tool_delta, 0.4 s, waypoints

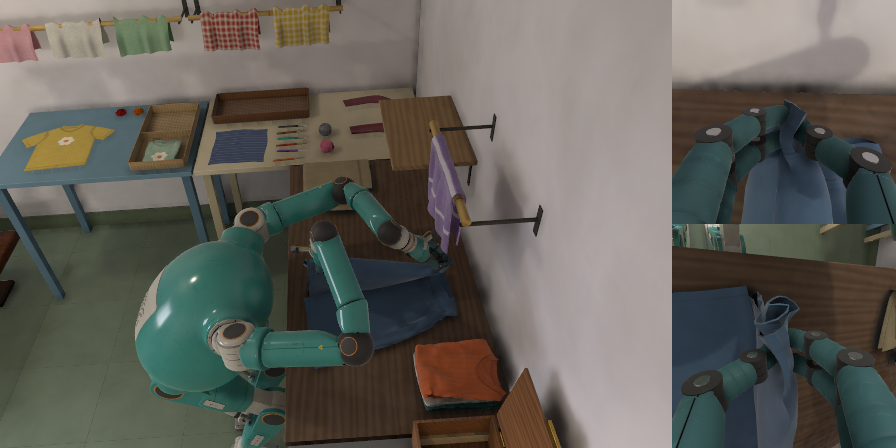R -111 1194 1163, -14 89 44, -9 -46 89, 0, tips 0 -10 145, 12 7 148, -12 8 147. L 278 1269 1220, 75 65 11, 8 9 -99, 1, tips 0 14 145, 12 -4 146, -12 -4 146. Base. Camera 2170, -3 67 74, 100 5 0

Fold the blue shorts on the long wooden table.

R499491499499501499499t500520490i500482491m500483492 L499504502502499500499t500480490i500515492m500516492 B500500500
